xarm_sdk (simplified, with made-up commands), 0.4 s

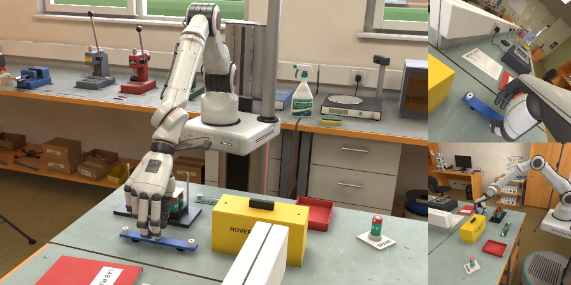R 766 235 55, 0 -1 -100, 97 24 0, 37, tips 22 37 176, 34 96 178, 9 96 178, -14 57 94, -30 55 84. Base. Camera 1650 927 686, -81 -48 -33, -52 85 2
arm.set_servo_cartesian([766.3, 235.0, 55.2, 179.9, 0.6, 103.8])
arm.set_gripper_position(234)
arm.move_thumb(21.6, 37.2, 176.5)
arm.move_index(33.7, 96.2, 177.7)
arm.move_middle(9.1, 95.8, 178.1)
arm.move_ring(-13.8, 56.9, 93.9)
arm.move_little(-30.5, 55.4, 84.3)
base.move(0.0, 0.0, 0.0)

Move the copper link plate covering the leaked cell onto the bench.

arm.set_servo_cartesian([766.0, 234.7, 86.9, 179.9, 0.6, 103.8])
arm.move_thumb(21.8, 37.0, 176.5)
arm.move_index(33.7, 95.9, 177.7)
arm.move_middle(9.0, 95.1, 178.0)
arm.move_ring(-13.8, 56.9, 93.2)
arm.move_little(-30.2, 55.6, 84.3)
base.move(0.0, -0.1, 0.0)
